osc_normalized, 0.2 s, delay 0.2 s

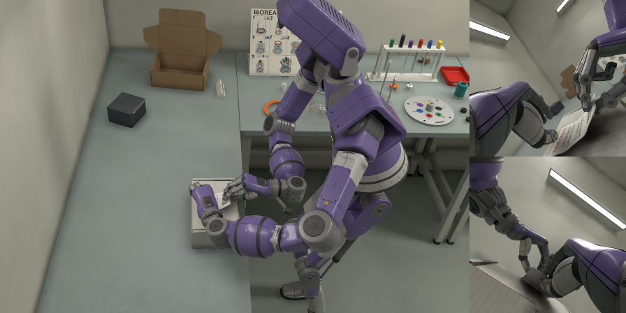R 398 102 914, 85 -6 -53, 53 -4 85, 0, tips 15 41 124, 24 53 125, 7 52 125, -10 43 56. L 484 102 920, 17 -67 -72, -17 70 -69, 20, tips 15 -29 124, 21 -64 125, 4 -64 126, -12 -65 122. Base. Camera 579 1244 2137, -13 -73 -67, -99 13 4

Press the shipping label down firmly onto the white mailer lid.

[0.000, 0.000, 0.000, 0.000, 0.000, 0.000, 1.00, 0.001, -0.010, 0.003, 0.000, 0.000, 0.000, 0.000, 0.000, 0.000, 0.000, 0.000, 0.000, -0.001, -0.002, -0.064, 0.000, 0.000, 0.000, 0.59, 0.000, 0.000, 0.000, 0.000, 0.000, 0.000, 0.000, 0.000, 0.000, 0.000, 0.000, 0.000, 0.000, 0.000, 0.000]
